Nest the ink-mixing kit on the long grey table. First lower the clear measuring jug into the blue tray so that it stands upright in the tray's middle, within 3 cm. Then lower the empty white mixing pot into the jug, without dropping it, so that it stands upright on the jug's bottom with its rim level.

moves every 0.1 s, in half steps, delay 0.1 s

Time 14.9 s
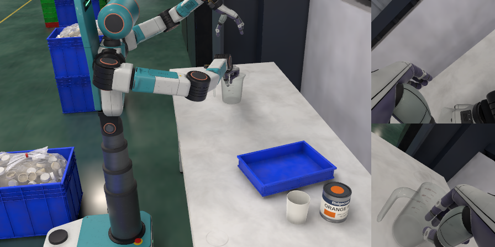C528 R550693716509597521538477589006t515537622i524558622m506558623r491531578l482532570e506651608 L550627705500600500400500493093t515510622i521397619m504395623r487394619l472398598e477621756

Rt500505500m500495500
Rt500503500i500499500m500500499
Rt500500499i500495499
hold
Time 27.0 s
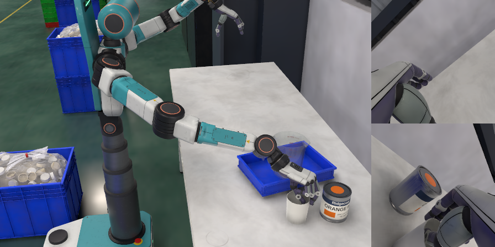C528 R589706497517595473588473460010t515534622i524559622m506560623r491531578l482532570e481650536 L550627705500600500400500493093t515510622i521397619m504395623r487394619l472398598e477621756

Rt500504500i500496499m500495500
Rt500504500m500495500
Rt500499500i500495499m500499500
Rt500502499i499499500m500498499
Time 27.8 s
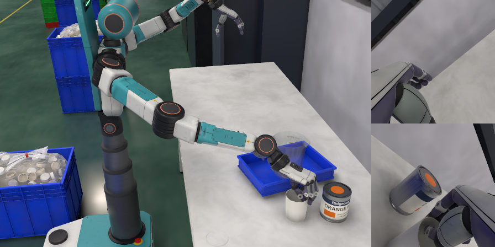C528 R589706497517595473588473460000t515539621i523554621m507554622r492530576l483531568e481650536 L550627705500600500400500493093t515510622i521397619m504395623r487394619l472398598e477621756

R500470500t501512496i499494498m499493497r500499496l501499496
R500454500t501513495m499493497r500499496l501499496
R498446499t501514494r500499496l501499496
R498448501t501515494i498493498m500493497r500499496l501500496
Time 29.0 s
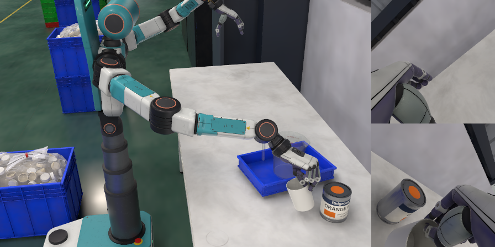C528 R589693497517595473587473460000t515540621i524552620m505552622r492528565l483531557e478644533 L550627705500600500400500493093t515510622i521397619m504395623r487394619l472398598e477621756

R501458529500498500500r500501498
R501440541501496502500t502520491m499491495
R501428551501496502500i498491497
R503422557502496501500
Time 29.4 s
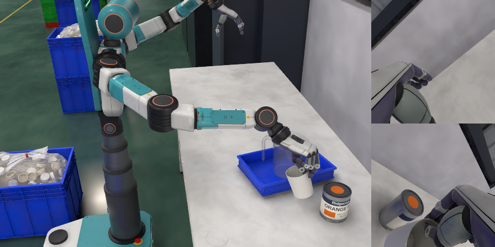C528 R589683504517595473588473462000t516540621i524553621m507552622r492529564l483531556e477641531 L550627705500600500400500493093t515510622i521397619m504395623r487394619l472398598e477621756

R502422560502496501500e499470498
R503424564501496502500e505468503
R504428567501496502500e510470508
R504440578501494502500
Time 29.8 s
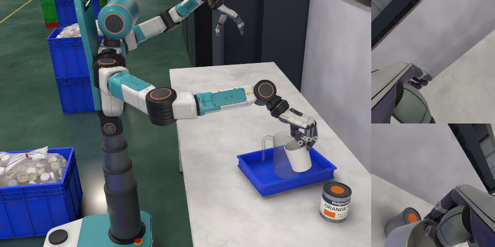C528 R590666518518595474590474464000t516540622i524552620m507552622r492529564l483531556e477634530 L550627705500600500400500493093t515510622i521397619m504395623r487394619l472398598e477621756

R505452588501494502500
R505468594501496502500
R505482594501496502500
R504494586501496502500
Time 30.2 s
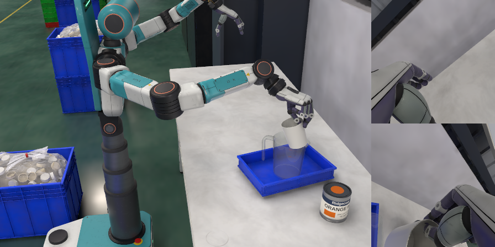C528 R591657537517595475591475468000t516540622i524552620m507552622r492529564l483531556e481631534 L550627705500600500400500493093t515510622i521397619m504395623r487394619l472398598e477621756

R503500574500496500500
R503504557t501521490i497493497m498490495
R501504541502498501500e511494511
R499502521
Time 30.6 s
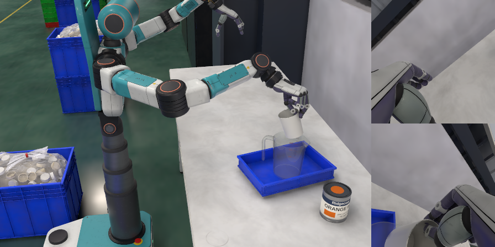C528 R592657552518595476592475470000t515540621i524552620m506552622r492529564l483531556e485631538 L550627705500600500400500493093t515510622i521397619m504395623r487394619l472398598e477621756

hold
hold
R499500498
hold
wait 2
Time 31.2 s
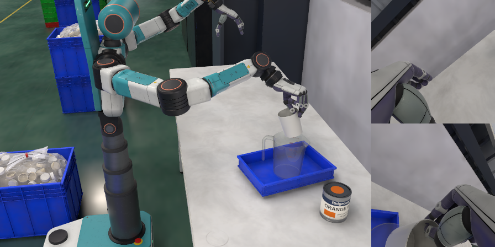C528 R592658553517596477592476470000t515540621i523552620m505552622r492529564l483531556e486631539 L550627705500600500400500493093t515510622i521397619m504395623r487394619l472398598e477621756

R498498499
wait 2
R500498500
hold
R499510502498500499500
R497532505
R497554505499500496500
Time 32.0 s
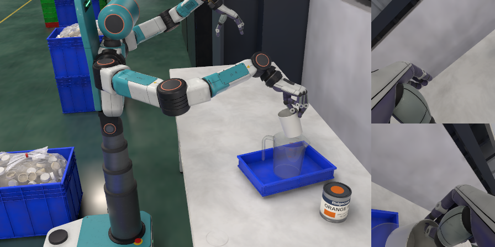C528 R592658553518595476592475470000t515540621i523552620m505552622r492529564l483531556e486631538 L550627705500600500400500493093t515510622i521397619m504395623r487394619l472398598e477621756

R499568504498502494500
R501574502497502495500
R501574502
R499568502499500496500
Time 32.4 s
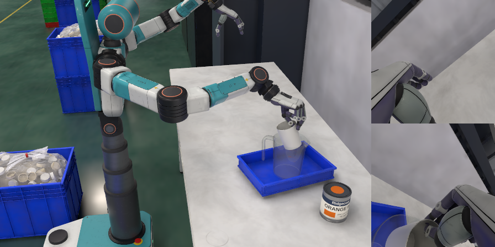C528 R592673554520594474591472469000t515540621i523552620m505552622r492529564l483531556e485637538 L550627705500600500400500493093t515510622i521397619m504395623r487394619l472398598e477621756

R499560502e494522500
R498554501499500496500e496518501
R500554500e497520503
R500550500e499520504
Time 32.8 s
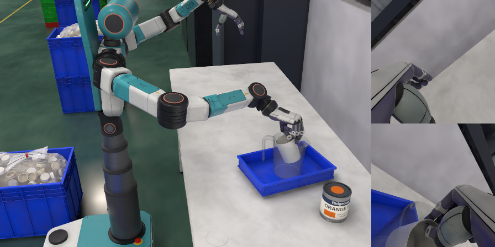C528 R592686554523594473590470470000t515540621i523552620m505552622r492529564l483531556e484643538 L550627705500600500400500493093t515510622i521397619m504395623r487394619l472398598e477621756

R500540500t501521490i498492497m501492496e501514504
R500530500
R500524500
R499520498
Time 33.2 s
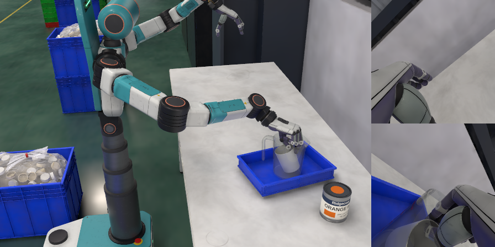C528 R593696554523594473590469470000t515540621i522552620m506552622r492529564l483531556e485646539 L550627705500600500400500493093t515510622i521397619m504395623r487394619l472398598e477621756

R498516499
R498516499
R499516498t501520490m498490494
R499512498
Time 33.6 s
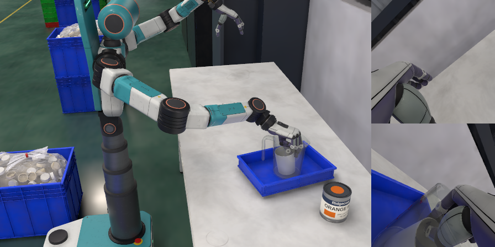C528 R593700554523594473590469470000t514541621i522552620m507553623r492529564l483531556e485648540 L550627705500600500400500493093t515510622i521397619m504395623r487394619l472398598e477621756

hold
R496502501t501510496i500495498m500494497
R494502502t501500500i500499500m501500500r500500501
Rt501499500i500501500m501500500r500500501
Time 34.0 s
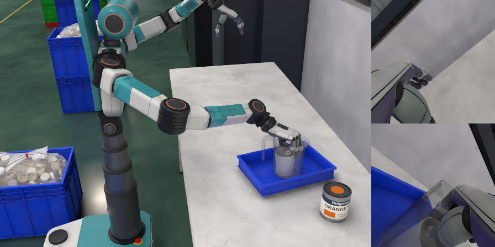C528 R592701554523594473590470470000t514541621i523553621m506554623r492529564l483531556e485649540 L550627705500600500400500493093t515510622i521397619m504395623r487394619l472398598e477621756

R496500499t500499500m501500500r500500499
R494498502i499501500m500501500r500500499
R496496501t500499500
R498496501t500495500i500505501m500505499r500500501
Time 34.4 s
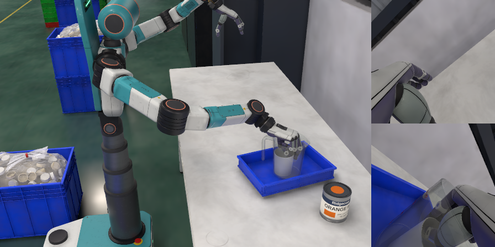C528 R591701554523594473590469470002t514538621i523555621m507556624r492529565l483531557e484649539 L550627705500600500400500493093t515510622i521397619m504395623r487394619l472398598e477621756

R498496501t501491500i500509502m500509499r500500503l499501504
Rt501493500i501510502m500507499r499501509l499500506
Rt501497501i501505501l500500510
Ri501501500r499502508l500501507
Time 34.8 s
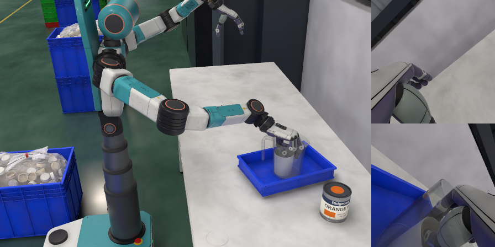C528 R591701554523594473590469470016t514532621i523563623m507564623r492529568l482532560e484649539 L550627705500600500400500493093t515510622i521397619m504395623r487394619l472398598e477621756

Rr500502505l500501506
Rm500499500r500501503l500501502
R498490501r500501502l500501502
R496474501501498498500l500500503
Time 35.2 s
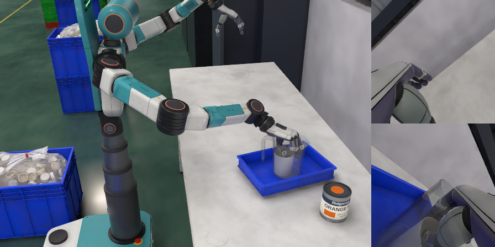C528 R591701555523594473590469470017t515531622i524563623m507564622r492531577l482532568e484649539 L550627705500600500400500493093t515510622i521397619m504395623r487394619l472398598e477621756

R496458501
R498448501502500499500
R498436501501500502500
R500424500501500504500e503464495 L500500500
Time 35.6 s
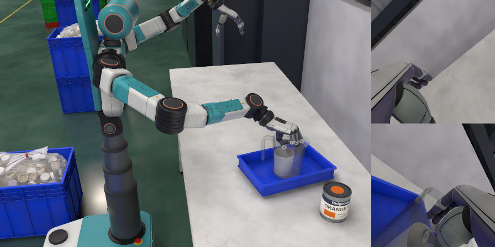C528 R591693554524594474590469470017t515532622i524564623m507563622r491532578l482532570e483646537 L550627705500600500400500493093t515510622i521397619m504395623r487394619l472398598e477621756

R487420506501500504500t500497499i500503500m500504500e497460490 L498500501
R464424512t500493499i500507500m500507500 L498498501
R439436519501500502500t500490500i500510500m500510500
R420454526t500488500i500511500m500511500
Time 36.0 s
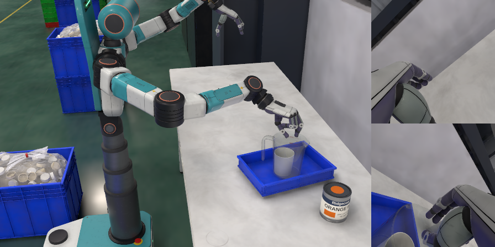C528 R587677556522594475591471470022t515529622i524566623m507567622r491532578l482532570e481639534 L550627705500600500400500493093t515510622i521397619m504395623r487394619l472398598e477621756

R408466529t500488500i500511500m500511500
R404470528t500488500i500511500m499511500
R408470527t500488500i500512500m499511500e459484470
R414472527t500488500i500511499m500512500e467482478
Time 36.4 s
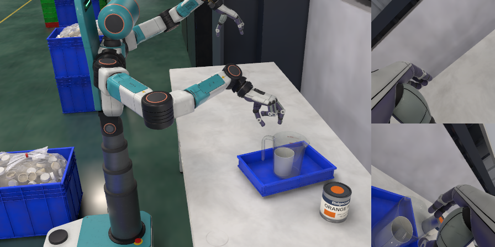C528 R568668562522594475591471470049t515515622i524580623m507580623r491532578l482532570e472636527 L550627705500600500400500493093t515510622i521397619m504395623r487394619l472398598e477621756

R428478524t500488500i500511499m500512500
R447484518t500488500i500511498m500512500
R468490511t500488500i500511497m500511500
R486496504t500489500i500510497m500511500
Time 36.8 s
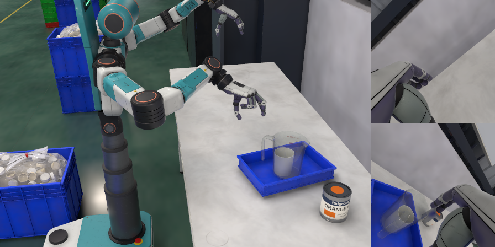C528 R553663567522594475591471470078t515501622i524594622m506594623r491532578l482532570e466633523 L550627705500600500400500493093t515510622i521397619m504395623r487394619l472398598e477621756

hold
hold
hold
hold
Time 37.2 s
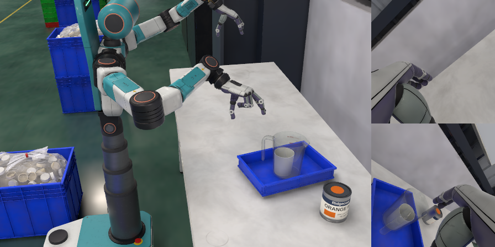C528 R551663567522594475591471470093t515490622i524604619m506605623r491532578l482532570e466633523 L550627705500600500400500493093t515510622i521397619m504395623r487394619l472398598e477621756

hold
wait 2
R498498501
hold
hold
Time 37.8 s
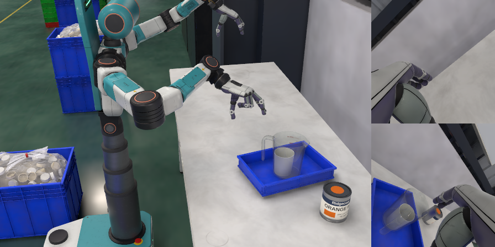C528 R551663567521594475591471470093t515490622i524604619m506605623r491532578l482532570e466633523 L550627705500600500400500493093t515510622i521397619m504395623r487394619l472398598e477621756

hold
L502500499
L502500499
hold
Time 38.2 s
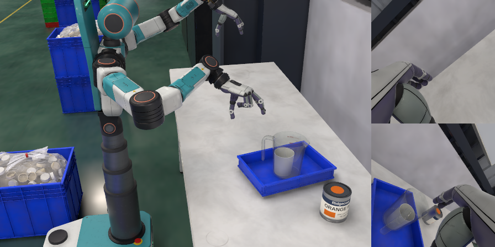C528 R551663568521594475591471470093t515490622i524604619m506605623r491532578l482532570e466633523 L550627705500600500400500493093t515510622i521397619m504395623r487394619l472398598e476621756

hold
hold
hold
hold
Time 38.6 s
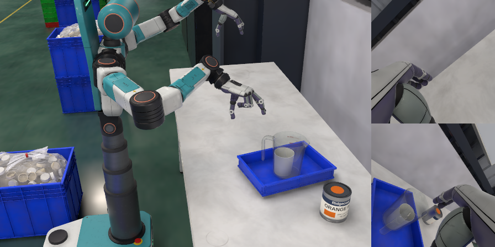C528 R551663567521594475591471470093t515490622i524604619m506605623r491532578l482532570e466633523 L550627705500600500400500493093t515510622i521397619m504395623r487394619l472398598e477621756

done
